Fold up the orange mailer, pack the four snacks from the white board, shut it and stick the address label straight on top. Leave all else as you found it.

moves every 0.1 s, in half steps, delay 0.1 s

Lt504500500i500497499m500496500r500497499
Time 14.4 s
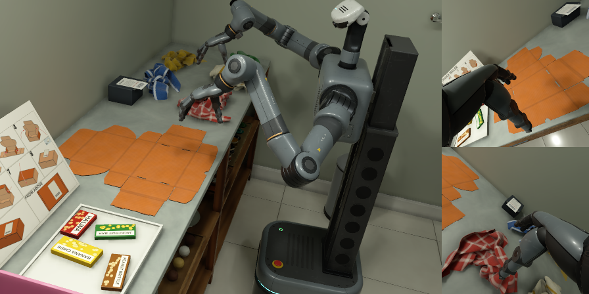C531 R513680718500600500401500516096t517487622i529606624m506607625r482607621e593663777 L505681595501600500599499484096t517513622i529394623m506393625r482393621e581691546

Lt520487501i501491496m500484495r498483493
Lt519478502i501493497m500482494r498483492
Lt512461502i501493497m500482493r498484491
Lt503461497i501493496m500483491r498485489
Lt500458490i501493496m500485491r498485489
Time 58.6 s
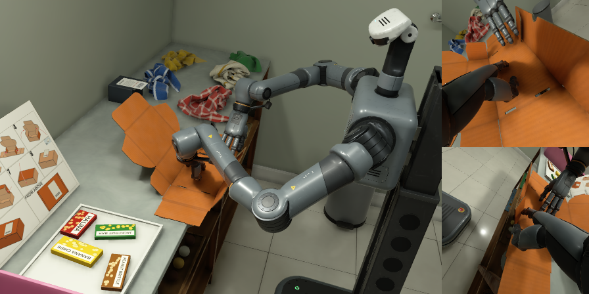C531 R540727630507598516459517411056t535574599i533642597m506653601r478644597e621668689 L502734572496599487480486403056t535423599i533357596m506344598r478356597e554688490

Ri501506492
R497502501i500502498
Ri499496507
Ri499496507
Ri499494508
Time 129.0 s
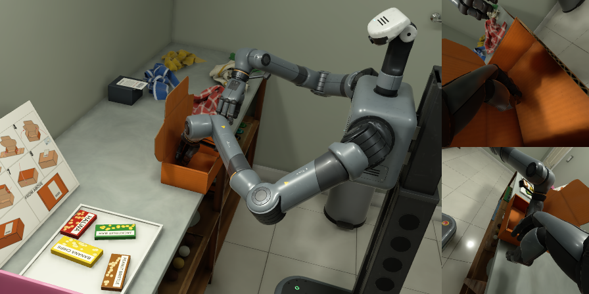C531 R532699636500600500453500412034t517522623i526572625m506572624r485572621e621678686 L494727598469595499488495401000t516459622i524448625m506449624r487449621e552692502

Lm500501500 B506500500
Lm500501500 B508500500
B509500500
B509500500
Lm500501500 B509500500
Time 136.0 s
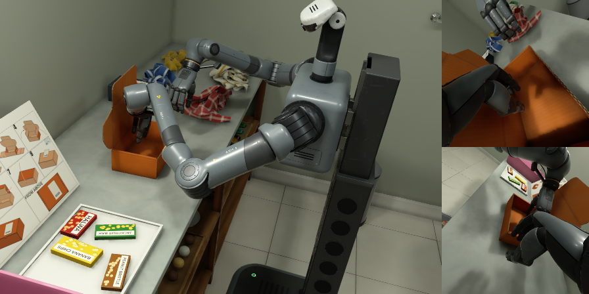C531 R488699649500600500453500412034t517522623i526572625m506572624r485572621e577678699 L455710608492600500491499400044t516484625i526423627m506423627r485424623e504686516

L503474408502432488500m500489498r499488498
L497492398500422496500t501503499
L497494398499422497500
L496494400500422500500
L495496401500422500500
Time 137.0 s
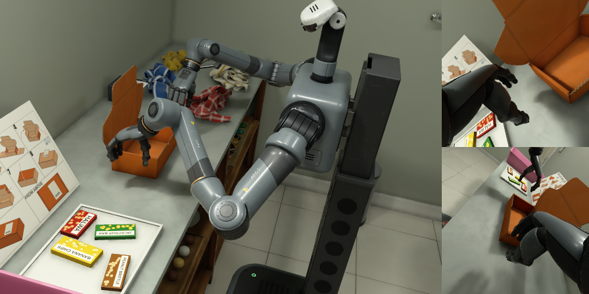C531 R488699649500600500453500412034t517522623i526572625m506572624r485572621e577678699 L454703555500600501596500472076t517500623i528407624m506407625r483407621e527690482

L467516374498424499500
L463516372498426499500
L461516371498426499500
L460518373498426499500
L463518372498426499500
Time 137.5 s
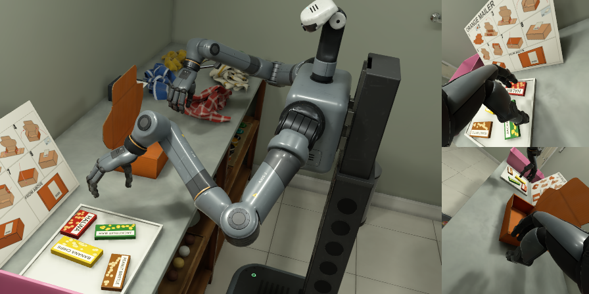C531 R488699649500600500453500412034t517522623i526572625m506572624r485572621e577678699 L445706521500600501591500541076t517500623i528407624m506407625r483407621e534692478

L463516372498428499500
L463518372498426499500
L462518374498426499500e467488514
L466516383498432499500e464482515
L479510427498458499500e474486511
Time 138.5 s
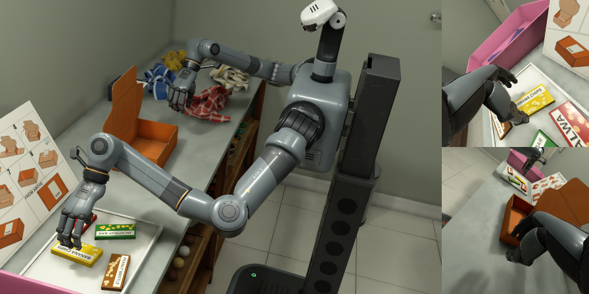C531 R488699649500600500453500412034t517522623i526572625m506572624r485572621e577678699 L434711481500600500534500594076t517500623i528407624m506407625r483407621e526689482

L495548504
L497552505500502500500
L498546504
L500542500
L500536500
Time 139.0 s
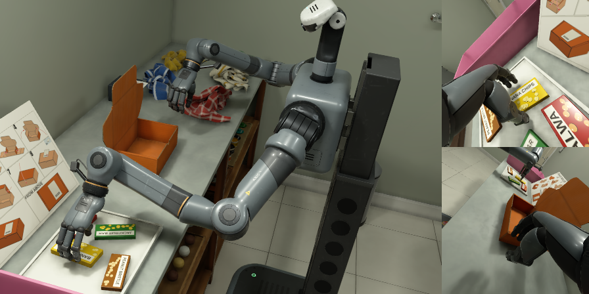C531 R488699649500600500453500412034t517522623i526572625m506572624r485572621e577678699 L433723482501600500535500594076t517500623i528407624m506407625r483407621e528692483

L500522500
hold
hold
L502500501
Lt500496500i500504500m500503500r500503500
Lt500490500i499510500m500508500r501508500
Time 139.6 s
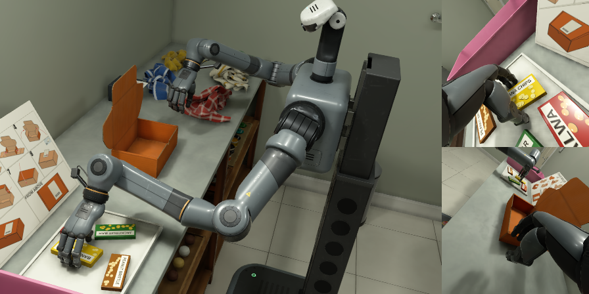C531 R488699649500600500453500412034t517522623i526572625m506572624r485572621e577678699 L433727482500600500535500594076t517499623i528407624m506407625r483407621e529694484

Lt500487500i499513500m500512500r501512500
Lt500489500i499506500m500512500r501511500
Lt500496500i499505500m500505500r500505500
Lt500500501i500501500m500499500r500499500
Lt500493500i500505500m500501500r500501500
Lt501485499i499508500m500503499r500502500
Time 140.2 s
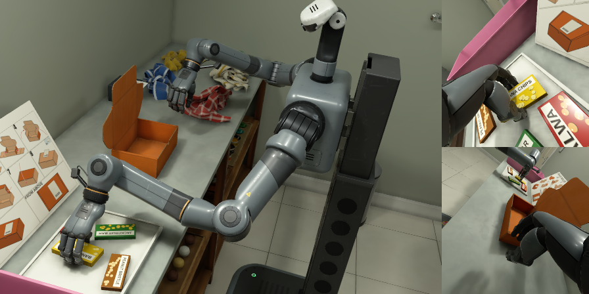C531 R488699649500600500453500412034t517522623i526572625m506572624r485572621e577678699 L433727482500600500535500594056t517491624i527418624m506418625r484418621e529694484

Lt501480497i499510499m500505499
Lm500505499r500503500
Lt501481497i499512499m500507499
hold
hold
Lm500506499
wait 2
L500454500
L503412506500506500500
L514412537499528502500e503478479
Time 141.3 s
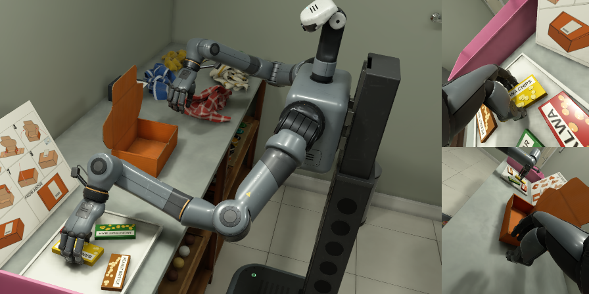C531 R488699649500600500453500412034t517522623i526572625m506572624r485572621e577678699 L433723482501600500535500594052t517488623i527420625m506419625r484419621e529693484

L524438573500550500500e519488474
L531462593500564500500e529498477
L534478601500572500500e532504479
L535488606500574500500e529502481
L534488608501576498500
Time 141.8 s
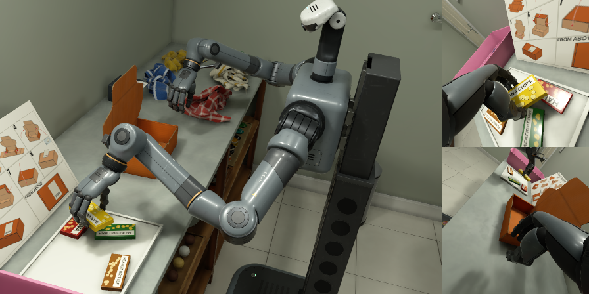C531 R488699649500600500453500412034t517522623i526572625m506572624r485572621e577678699 L439708501500600499573501568052t517488623i527420625m506419625r484419621e534691478

L535486606501574498500
L537486607502576501500
L534488608502576501500
L534488608503574499500
L534486608503574499500
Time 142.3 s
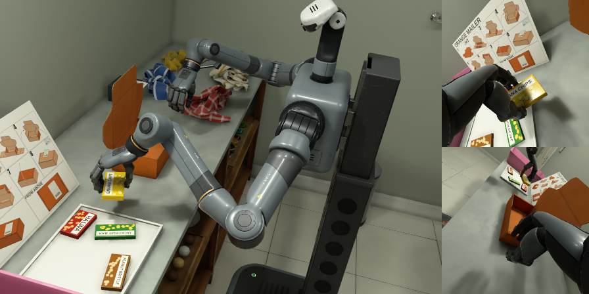C531 R488699649500600500453500412034t517522623i526572625m506572624r485572621e577678699 L449705530500600499600500504052t517488623i527420625m506419625r484419621e537691476

L533486610502576501500
L530490615500576500500
L526494619501574498500
L519498623503572499500
L515500627502570501500
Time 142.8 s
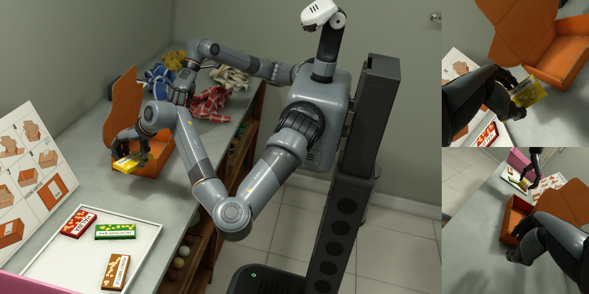C531 R488699649500600500453500412034t517522623i526572625m506572624r485572621e577678699 L457702560500600499580499439052t517488623i527420625m506419625r484419621e528689481

L512502628502568501500
L512502628503568499500
L515502627503566499500
L515502627502566501500
L513504626502566501500
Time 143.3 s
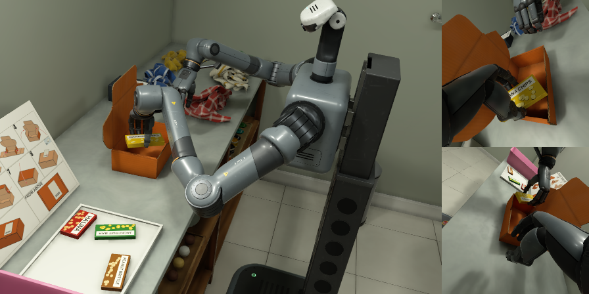C531 R488699649500600500453500412034t517522623i526572625m506572624r485572621e577678699 L460703594500600499528499404052t517488623i527420625m506419625r484419621e510687501

L512512619502564501500
L509540587502546501500
L502572549502524501500
L498590520
L496590503500502500500
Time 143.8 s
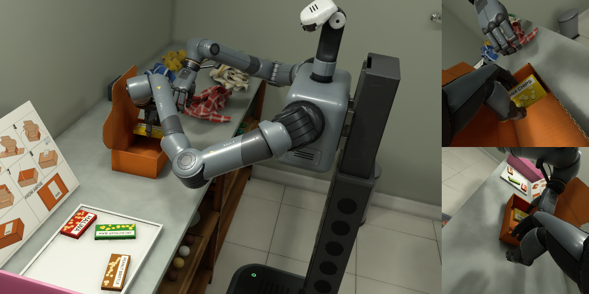C531 R488699649500600500453500412034t517522623i526572625m506572624r485572621e577678699 L463712619500600500481500402052t517488623i527420625m506419625r484419621e502684524

L498574499
L499550502
L499526502
L500508500
hold
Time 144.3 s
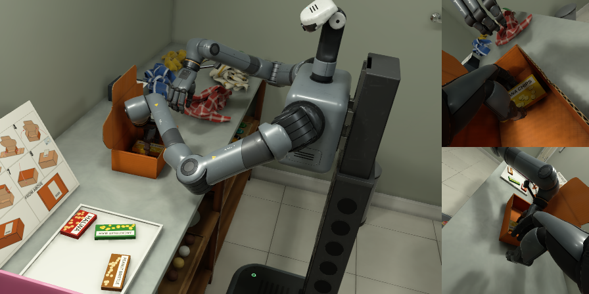C531 R488699649500600500453500412034t517522623i526572625m506572624r485572621e577678699 L462729620500600499480500402052t517488623i527420625m506419625r484419621e505690525

hold
Lt501486499i499508499m500504500
Lt500495500i500503500m500501500r500501500
Lt500501500i500499500m500499500r500499500
Lt500501500r500498500
Lt500501500i500498500m500498500r500498500
Lt500502500i500498500m500497500r500497500
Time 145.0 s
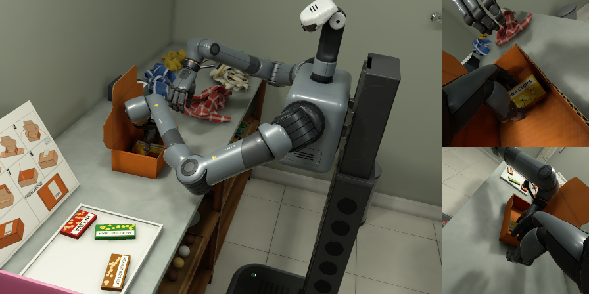C531 R488699649500600500453500412034t517522623i526572625m506572624r485572621e577678699 L462729619500600500480500402056t517491624i527418625m506418625r484418621e505690525

Lt500505500i501494500m500495500r500495500
Lt500508500i501491500m500492500r499492500
Lt500506500i501493500
hold
hold
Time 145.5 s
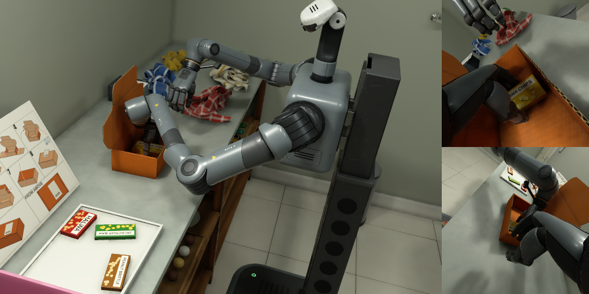C531 R488699649500600500453500412034t517522623i526572625m506572624r485572621e577678699 L462729619500600500480500402073t516498624i528409625m506409625r483409621e505690525

Lr500499500
L500492500
L501452498502498501500
L502410496502496501500
L501392487500494500500
L497400469498494499500
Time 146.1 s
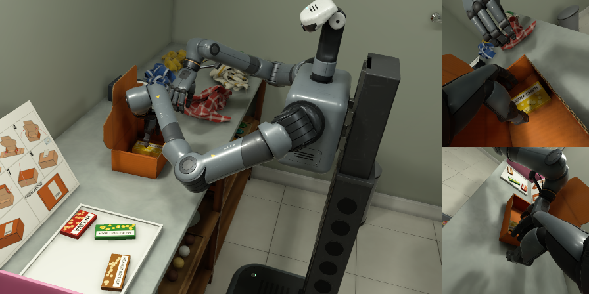C531 R488699649500600500453500412034t517522623i526572625m506572624r485572621e577678699 L462716619500600500482500402073t516498624i528409625m506409625r483408621e503687524

L491436429500494500500
L486474389501492498500
L484494368499490497500
L485496366498492499500
L486498369498492499500
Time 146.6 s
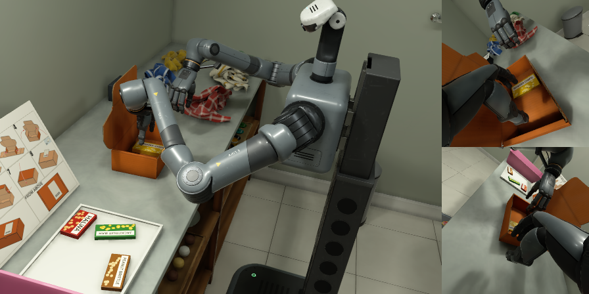C531 R488699649500600500453500412034t517522623i526572625m506572624r485572621e577678699 L459704594500600500490500401073t516498624i528409625m506409625r483408621e505684508

L485498370498492499500
L485498370498492499500
L486500369499492497500
L488506368501490498500
L490512369500488500500
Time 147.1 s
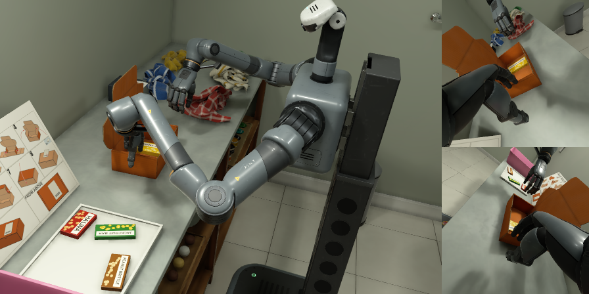C531 R488699649500600500453500412034t517522623i526572625m506572624r485572621e577678699 L456703559500600500497500400073t516498624i528409625m506409625r483408621e517682486

L492518370498488499500
L495522369498488499500
L496524370498488499500
L497524368498486499500
L496524370498486499500
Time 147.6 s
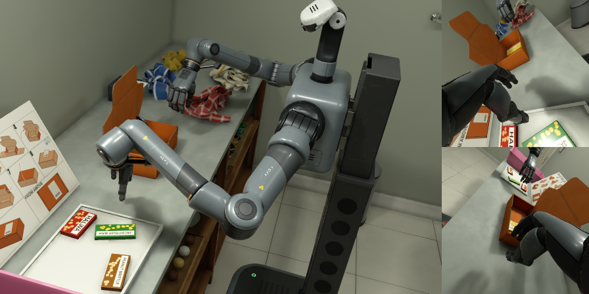C531 R488699649500600500453500412034t517522623i526572625m506572624r485572621e577678699 L455707524499600501509501400073t516498624i528409625m506409625r483408621e533680471

L496522379498488499500
L498512426
L500504475
hold
hold
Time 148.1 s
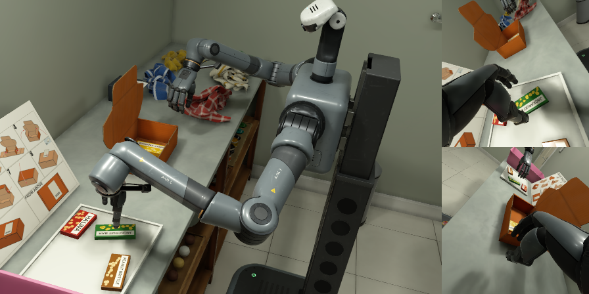C531 R488699649500600500453500412034t517522623i526572625m506572624r485572621e577678699 L454711503500600500516500401073t516498624i528409625m506409625r483408621e541678467

hold
hold
L496526500t500498500r500502500
L493550501500498500500t501492500i500504500m500502499
L495554502t500497500i500501500m500501500r500501500
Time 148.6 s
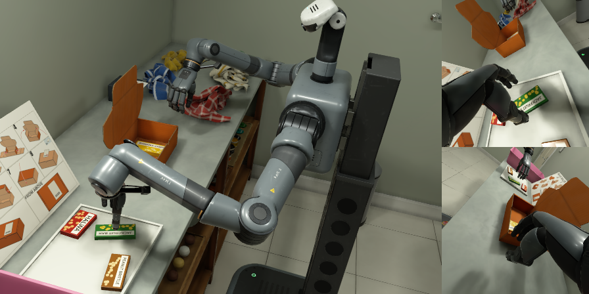C531 R488699649500600500453500412034t517522623i526572625m506572624r485572621e577678699 L454715504500600500516500401072t517497624i528409625m506409625r483409621e540679467

L498546499t500491500i500505500m500504500
L500540500t500503500i500499500m500500501
L502536501m500499500
L502522501
L500508500
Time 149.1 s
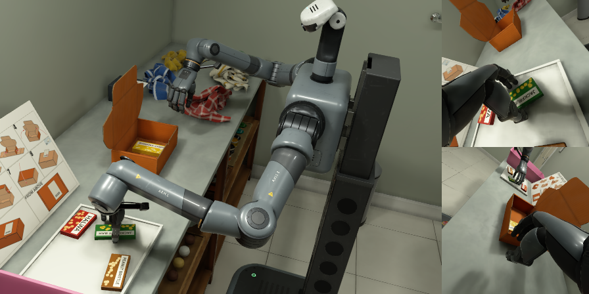C531 R488699649500600500453500412034t517522623i526572625m506572624r485572621e577678699 L453726504500600500517500401068t517495624i527410625m506410625r484410621e541683469

hold
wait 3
Lt500495500i500504500m500506500r500505500
Lt500489500i499510500m500511500r501511500
Lt500488500i499511500m500512500r501511500
Lt500490500i499511500m500506500r501510500
